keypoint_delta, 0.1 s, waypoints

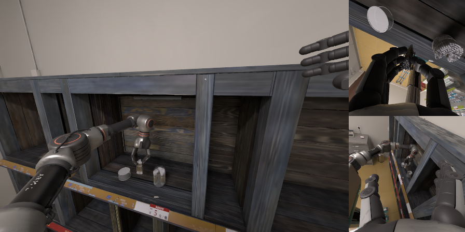R 228 -32 184, -74 29 60, 53 -29 80, 126, tips 0 -75 145, 23 74 147, 0 74 147, -23 74 147. L -202 412 604, -18 97 -13, 98 18 2, 13, tips 0 17 145, 23 -8 146, 0 -13 147, -23 -10 147. Base. Head 23 13. Camera 562, 0 23 97, 100 0 0

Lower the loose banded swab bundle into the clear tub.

R500500500 L488520500486498501511503503t500497499i500500500m500503499r500502499 B500500500
